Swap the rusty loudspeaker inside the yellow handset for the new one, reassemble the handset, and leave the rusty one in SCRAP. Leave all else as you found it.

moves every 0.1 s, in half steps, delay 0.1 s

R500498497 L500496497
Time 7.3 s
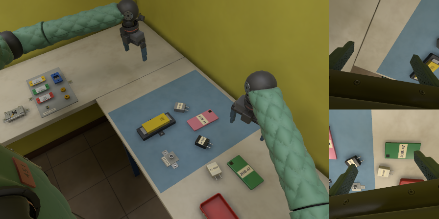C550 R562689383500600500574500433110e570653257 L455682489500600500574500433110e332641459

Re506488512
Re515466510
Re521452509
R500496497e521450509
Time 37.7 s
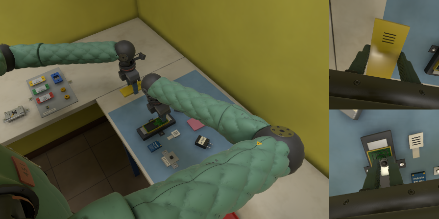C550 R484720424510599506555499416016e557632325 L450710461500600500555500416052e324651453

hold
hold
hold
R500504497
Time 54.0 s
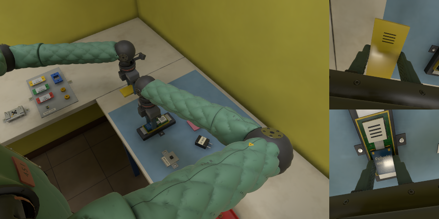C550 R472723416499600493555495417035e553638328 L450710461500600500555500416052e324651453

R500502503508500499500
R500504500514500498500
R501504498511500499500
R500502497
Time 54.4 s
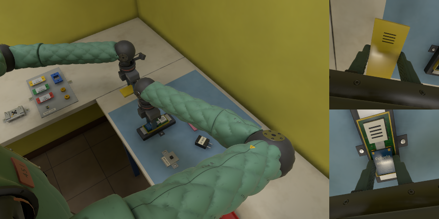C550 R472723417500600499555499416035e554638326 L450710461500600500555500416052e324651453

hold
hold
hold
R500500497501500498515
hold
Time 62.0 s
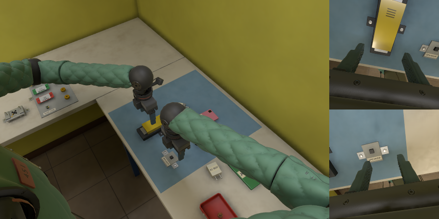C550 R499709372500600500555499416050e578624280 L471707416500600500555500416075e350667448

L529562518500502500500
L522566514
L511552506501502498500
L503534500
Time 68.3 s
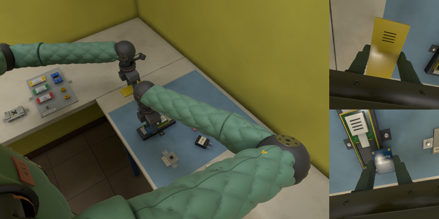C550 R473718406500600500555500416035e559635320 L450710460500600500555500416052e324650453

R508542435
R503560470
R501554488
R500530497
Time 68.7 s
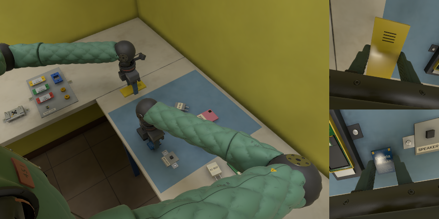C550 R475728394500600499555500416035e563639310 L450710460499600500555500416052e324650453

R500512497
hold
R501498496
hold
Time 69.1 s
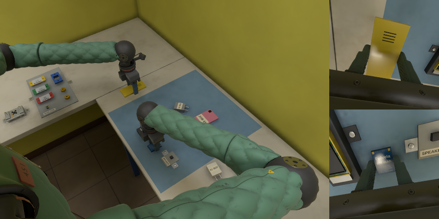C550 R475731394500600500555500416035e562642310 L450710460500600500555500416052e324650453

R500498497500500500511
hold
hold
hold
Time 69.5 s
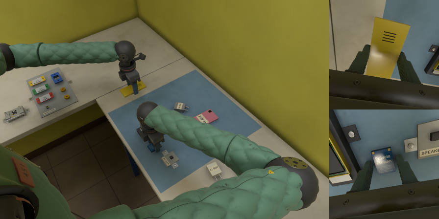C550 R475731394500600499555500416046e562642310 L450710460500600500555500416052e324650453

hold
hold
R501492498e499494507
R500462500e505478509
R501432508e507466513
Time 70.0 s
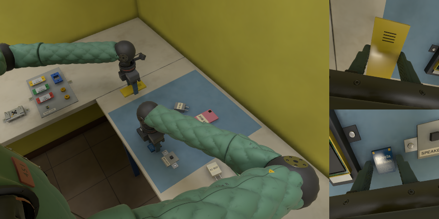C550 R475729394500600500555500416046e562641310 L450710460500600500555500416052e324650453

R512434540e499468527
R522454576e487476543
R527478595e475486554
R530490605501500498500e470492558
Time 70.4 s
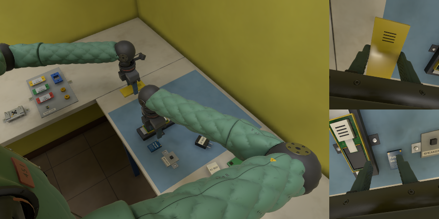C550 R478718406500600499555500416046e563634315 L450710460500600500555500416052e324650453

R525504585e469502549
R521508564e473508537
R511504534e483508522
Re490506513
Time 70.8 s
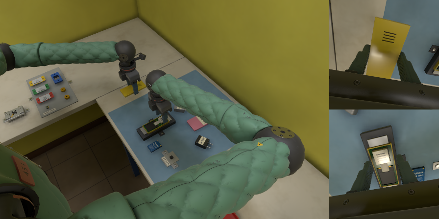C550 R484719424500600499555499416046e557633325 L450711461500600500555500416052e324650453

hold
hold
R501514498502500501500
R500528500
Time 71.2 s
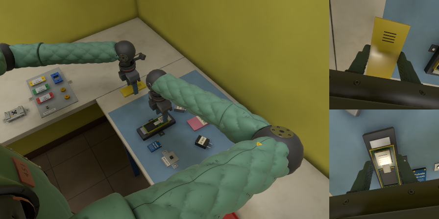C550 R484719424500600500555500416046e557633326 L450710460500600500555500416052e324650453

R501522498
hold
hold
hold
hold
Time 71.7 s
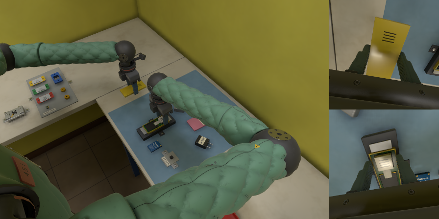C550 R484723424500600500555500416046e556636325 L450710460500600500555500416052e324650453

R500496497500500500460
R500498497500500500460
R500498497500500500460
R500498497500500500490
R500498497500500500490
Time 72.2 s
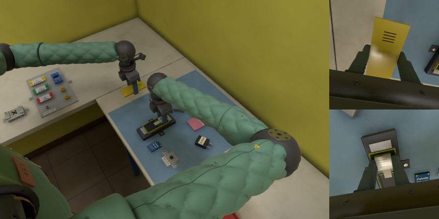C550 R484723424500600500555500416029e556636325 L450710460500600500555500416052e324650453

R500498497501500498490
hold
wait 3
R500494497
R500488497
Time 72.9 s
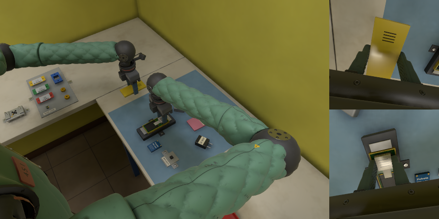C550 R484723424500600500555500416029e556635325 L450710460500600500555500416052e324650453

R500482497
R500480497
R499484494492500504500
R498490493485500506500e486498522
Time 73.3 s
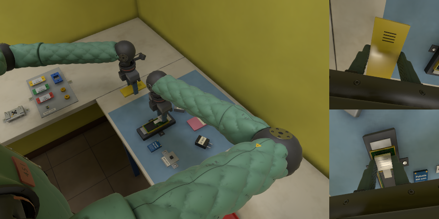C550 R484720424500600500555500416029e557634325 L450710460500600500555500416052e324650453

R499496494488500506500e487498520
hold
hold
hold
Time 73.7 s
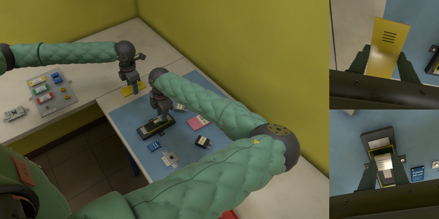C550 R484720424497600493555496417029e556633327 L450710460500600500555500416052e324650453

R498506496501500498500
R498514496
R500514497
R500510500
R500504503
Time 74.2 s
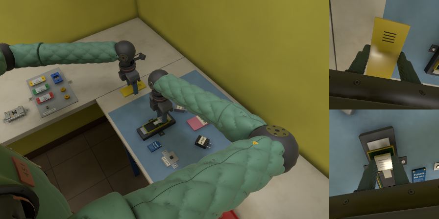C550 R484722424497600493555495417029e555635327 L450710460500600500555500416052e324650453

R502498504
R499502502508500496500
R500506500518500494500
R501510498
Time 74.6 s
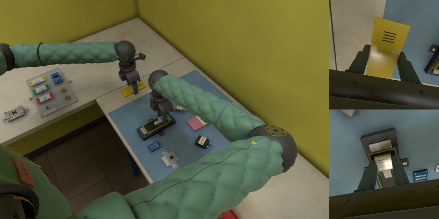C550 R484723424499600495555496416029e555635327 L450710460500600500555500416052e324650453

R500516497
R500524497
R500528497
R500528497
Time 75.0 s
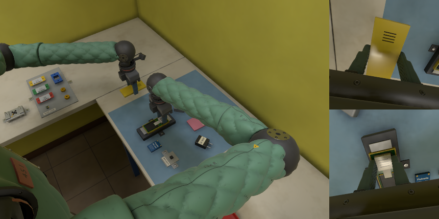C550 R484724424501600500555500416029e555636326 L450710460500600500555500416052e324650453

hold
hold
R500512497
R500502497
